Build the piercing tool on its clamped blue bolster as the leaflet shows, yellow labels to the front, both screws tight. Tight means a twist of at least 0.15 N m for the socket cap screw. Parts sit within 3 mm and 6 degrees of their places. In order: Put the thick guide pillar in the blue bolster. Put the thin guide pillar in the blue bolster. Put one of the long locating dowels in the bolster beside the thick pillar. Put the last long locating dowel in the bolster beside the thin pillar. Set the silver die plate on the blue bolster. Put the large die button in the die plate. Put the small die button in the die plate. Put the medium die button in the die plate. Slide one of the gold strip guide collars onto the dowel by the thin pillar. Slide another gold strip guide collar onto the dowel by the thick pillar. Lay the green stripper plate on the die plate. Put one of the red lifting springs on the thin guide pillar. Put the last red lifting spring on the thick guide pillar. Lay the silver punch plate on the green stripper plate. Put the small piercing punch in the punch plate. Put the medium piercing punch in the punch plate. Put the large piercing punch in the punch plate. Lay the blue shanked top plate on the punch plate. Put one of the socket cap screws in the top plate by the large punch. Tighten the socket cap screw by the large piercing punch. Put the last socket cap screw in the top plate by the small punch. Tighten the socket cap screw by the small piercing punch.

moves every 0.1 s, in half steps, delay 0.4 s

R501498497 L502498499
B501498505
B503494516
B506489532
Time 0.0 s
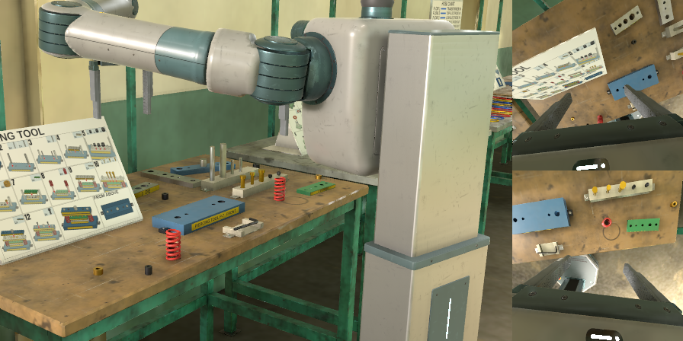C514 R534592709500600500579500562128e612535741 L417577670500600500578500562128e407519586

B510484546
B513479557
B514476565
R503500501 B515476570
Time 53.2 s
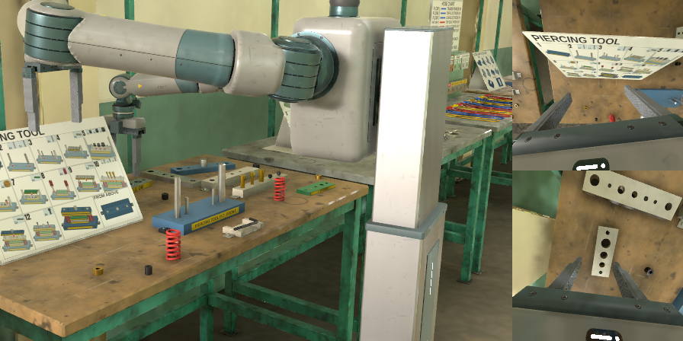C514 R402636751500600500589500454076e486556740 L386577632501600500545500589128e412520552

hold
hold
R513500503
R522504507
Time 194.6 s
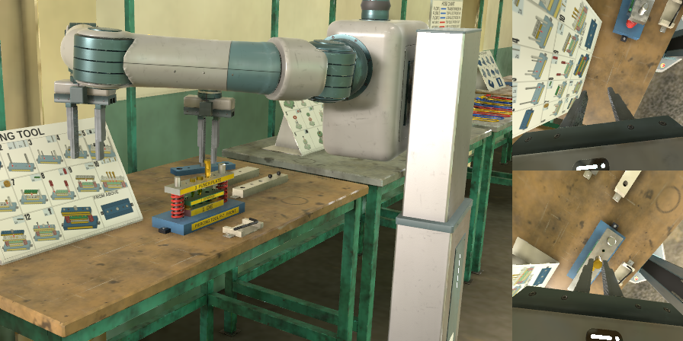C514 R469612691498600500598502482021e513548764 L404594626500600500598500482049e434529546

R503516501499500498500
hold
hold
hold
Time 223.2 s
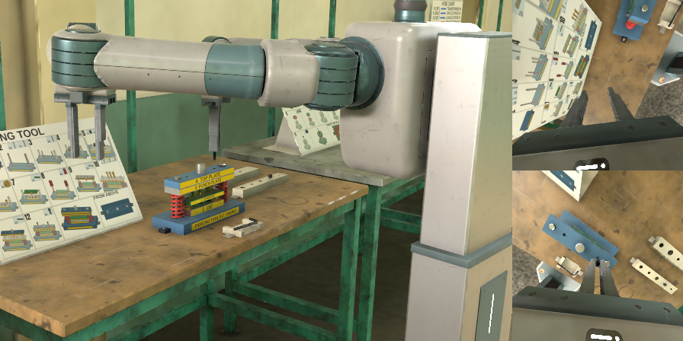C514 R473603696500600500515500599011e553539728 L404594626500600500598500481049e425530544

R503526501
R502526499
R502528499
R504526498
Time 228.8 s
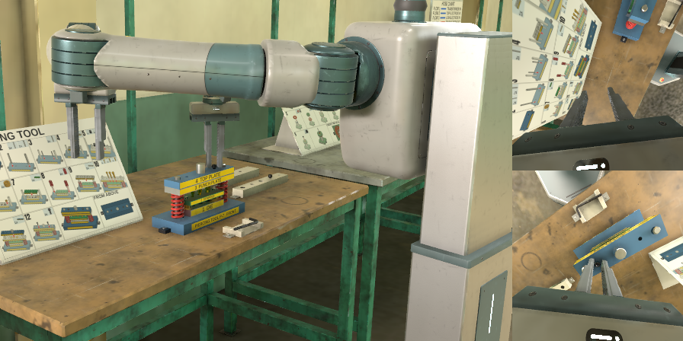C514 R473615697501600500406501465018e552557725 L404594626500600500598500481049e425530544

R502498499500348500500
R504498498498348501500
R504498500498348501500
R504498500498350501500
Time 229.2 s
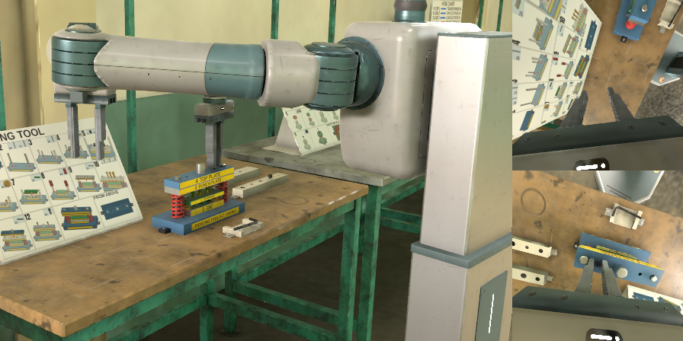C514 R473615697501600500462500407018e553554726 L404594626500600500598500481049e425530544

R503498501498350501500
R502498499500350500500
R503496501500350500500
R502498499500350500500
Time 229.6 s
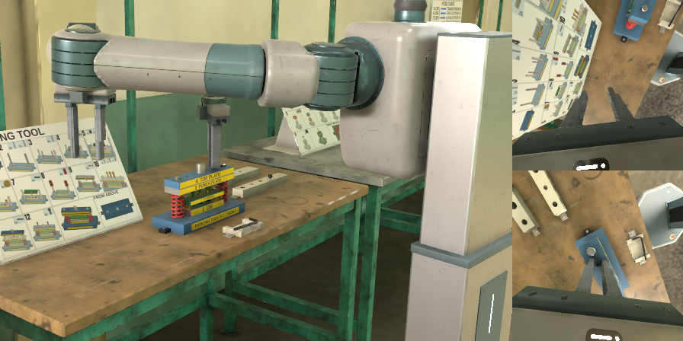C514 R473615697500600500543500410018e553551727 L404594626500600500598500481049e425530544

R504498498498350501500
R504498498498348501500
R504498500498348501500
R503498501500348500500
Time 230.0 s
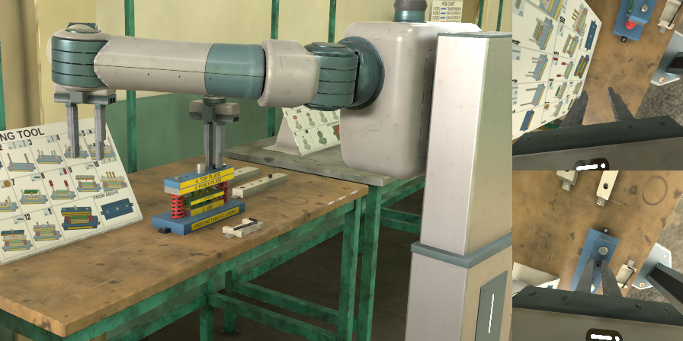C514 R473615697501600500595499470018e553549727 L404594626500600500598500481049e425530544

R503498501501352502500
R503498501501364502500
R503498501500382500500
R504498500500420500500
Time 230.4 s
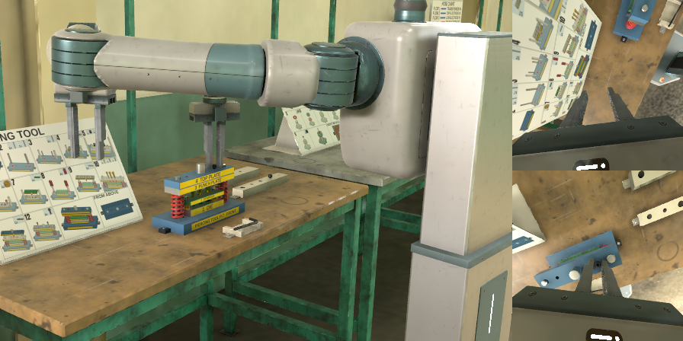C514 R473615696500600500586500551018e553547727 L404594626500600500598500481049e425530544

R504498500500456500500
hold
R503498501500494500500
hold
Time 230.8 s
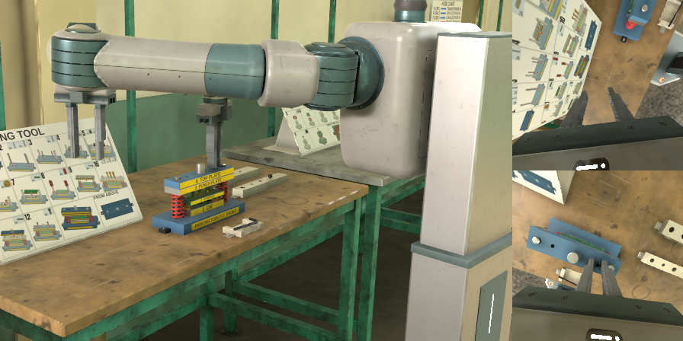C514 R473615697500600500531500595018e553546728 L404594626500600500598500481049e425530544

R502498499
hold
hold
R504498500500500500482
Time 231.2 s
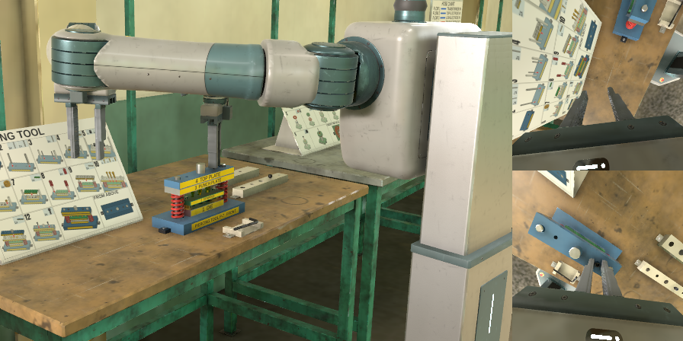C514 R473615697500600500519500598018e553545728 L404594626500600500598500481049e425530544

hold
hold
hold
R504498500500516500500
R504498500500548500500
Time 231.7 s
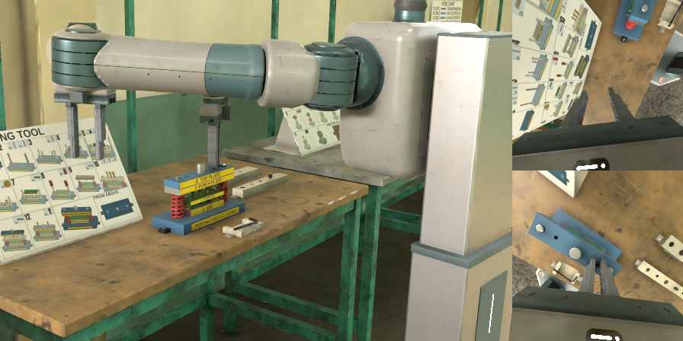C514 R473615696500600500519500598012e553545728 L404594626500600500598500481049e425530544

R504498500500584500500
R504498500500616500500
R504498498500634500500
R504498498500644500500
R504498498500648500500
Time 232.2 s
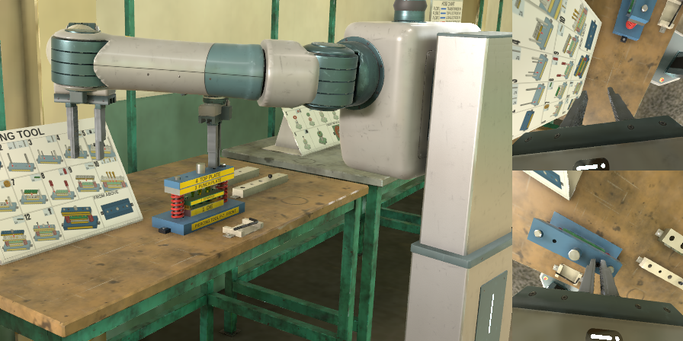C514 R473615696500600500532500595011e553545728 L404594626500600500598500481049e425530544

R504498498500650500500
R504498498500650500500
R504498498500650500500
R504498498500650500500
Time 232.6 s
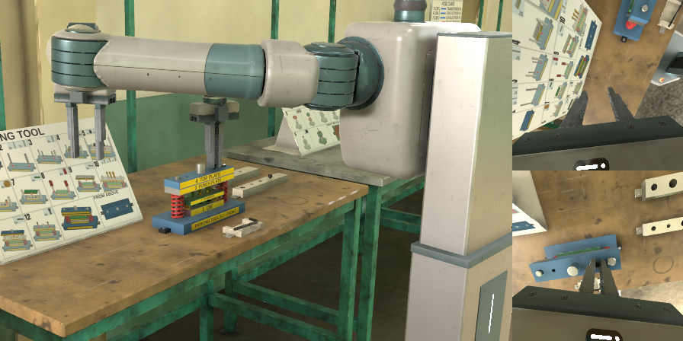C514 R473615697500600500587500550011e553547728 L404594627500600500598500481049e425530544

R504498498500652500500
R504498498500652500500
R502498499500652500500
R502498499500650500500
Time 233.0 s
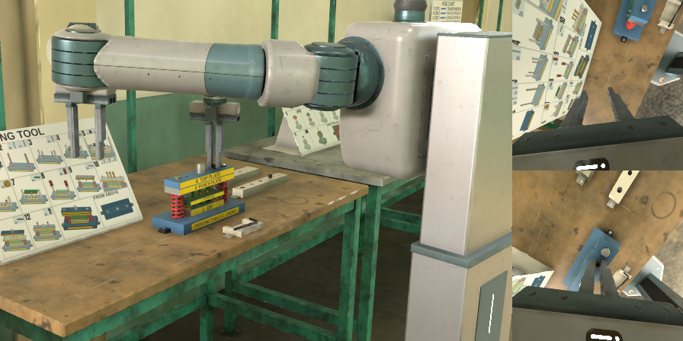C514 R473615697500600500596500470011e553548727 L404594626500600500598500481049e425530544

R502498499500650500500
R502498499500650500500
R502498499500650500500
R502498499500650500500
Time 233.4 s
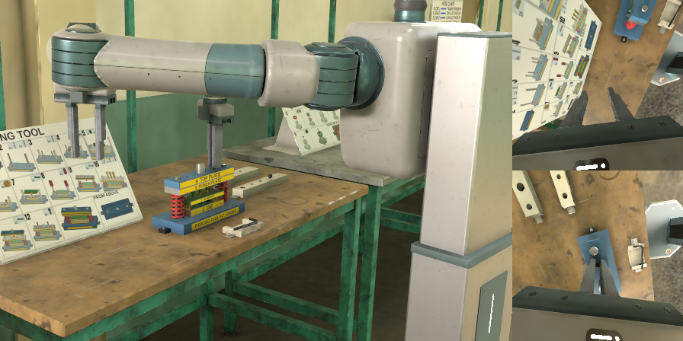C514 R473615697500600500542500409011e553550727 L404594626500600500598500481049e425530543

R502498499500652500500
R502498499500652500500
R503498501500652500500
R503498501500650500500
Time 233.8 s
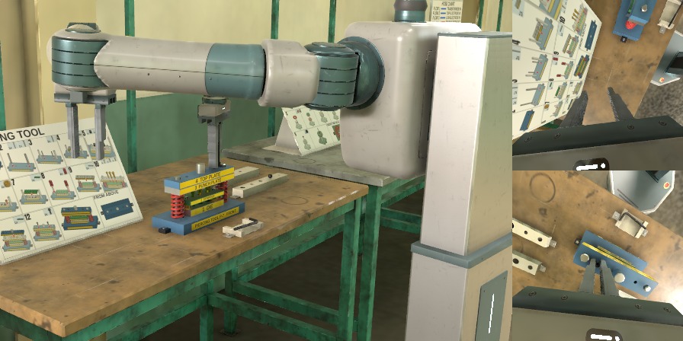C514 R473615696500600500462500407011e553553727 L404594626500600500598500481049e425530544

R503498501500650500500
R503498501500644500500e494528489
R503498501502630499500
R503498501502600499500
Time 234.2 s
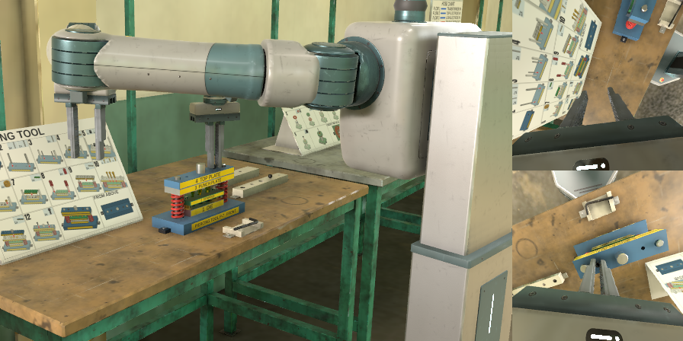C514 R473615696500600500406500466011e553555726 L404594626500600500598500481049e425530544

R503498501500562500500
hold
hold
hold
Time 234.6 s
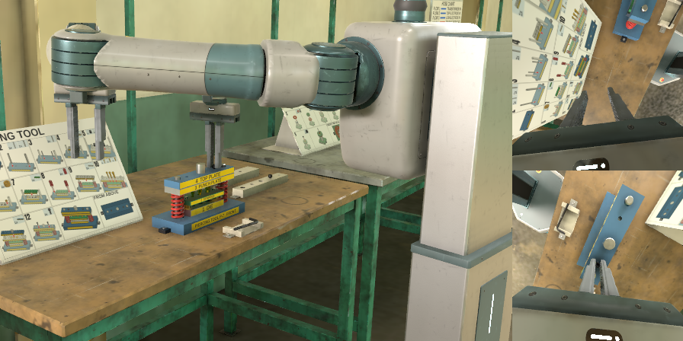C514 R473615696500600500408500540011e553559725 L404594626500600500598500481049e425530544

hold
hold
R503498501500500500510
R503498501500500500507
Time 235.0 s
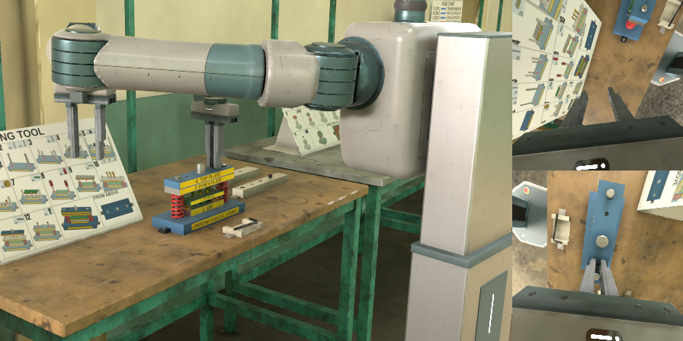C514 R473615696500600500418500557011e553561725 L404594626500600500598500481049e425530544

hold
hold
R504498498500482500500
R504498498500452500500
R504498498500416500500
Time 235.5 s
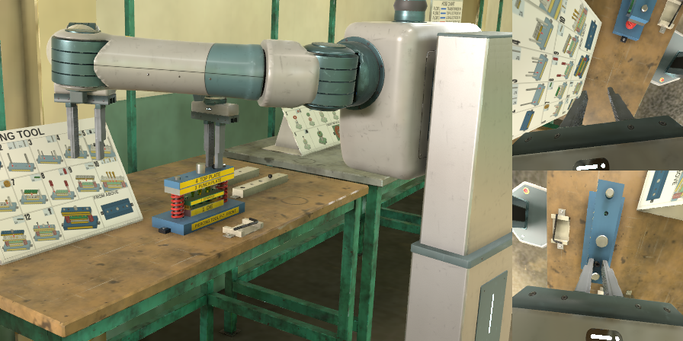C514 R473615697500600500418500557018e553561725 L404594626500600500598500481049e425530544

R503498501500386500500
R503498501500366500500
R503498501500356500500
R503496501499352503500
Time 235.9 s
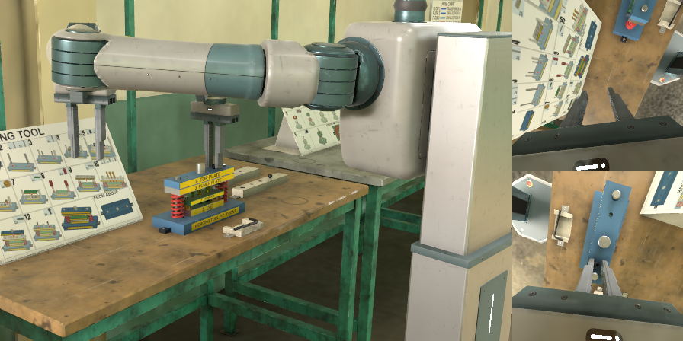C514 R473615696500600500411500545018e553560725 L404594626500600500598500481049e425530544

R504498500498350501500
R504498498498350501500
R504498498500348500500
R502498499500350500500
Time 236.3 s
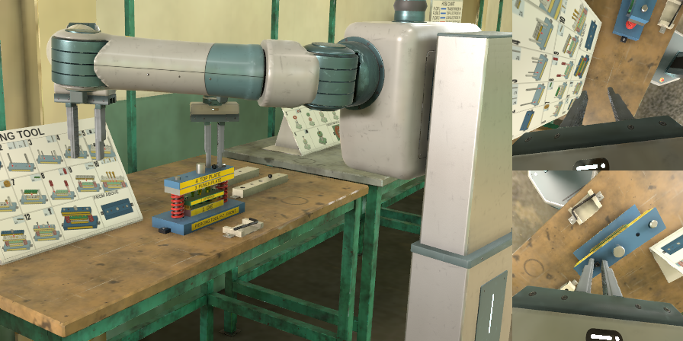C514 R473615697501600500403501475018e553557725 L404594626500600500598500481049e425530544

R502498499498350501500
R503498501498350501500
R503496501498350501500
R504498500499348503500
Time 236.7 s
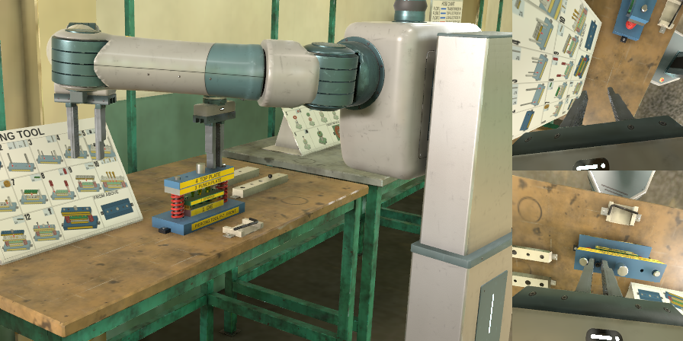C514 R473615696501600500453500412018e553554726 L404594626500600500598500481049e425530544

R504498500501348502500
R504498500500350500500
R502496499500350500500
R502498499500350500500
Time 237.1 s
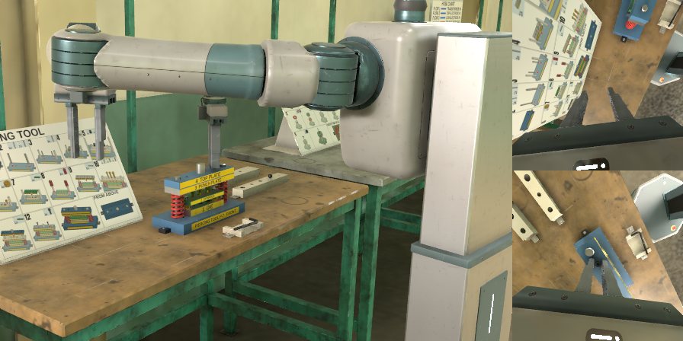C514 R473615696500600500533500405018e553551727 L404594626500600500598500481049e425530544

R502498499500350500500
R504498500500350500500
R504498500500350500500
R503498501500350500500
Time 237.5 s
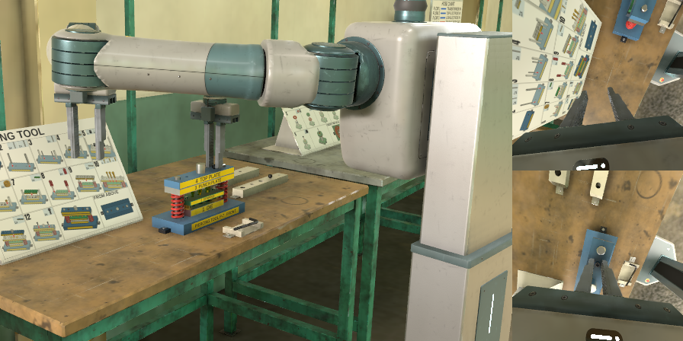C514 R473615696500600500592500460018e553549727 L404594626500600500598500481049e425530544

R503498501498348501500
R503498501498356501500
R503498501500370500500
R504498500500400500500
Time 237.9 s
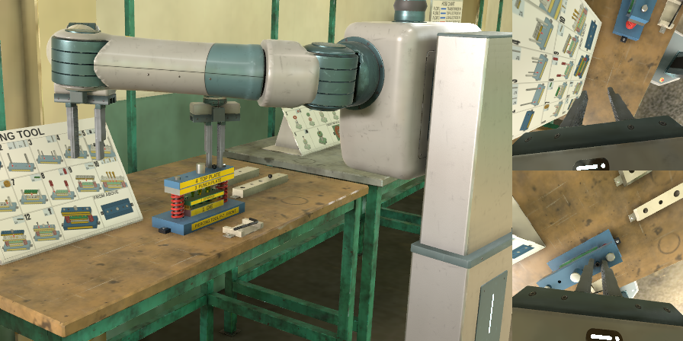C514 R473615696500600500591500540018e553547728 L404594626500600500598500481049e425530544

R504498498500438500500
hold
hold
R503498501
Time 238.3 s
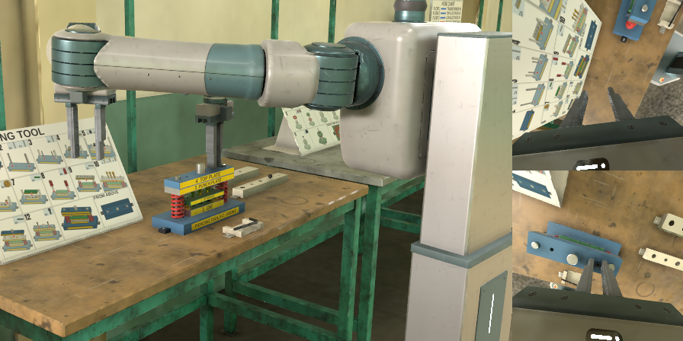C514 R473615697500600500538500593018e553545728 L404594626500600500598500481049e425530544

hold
hold
R503498501500500500482
hold
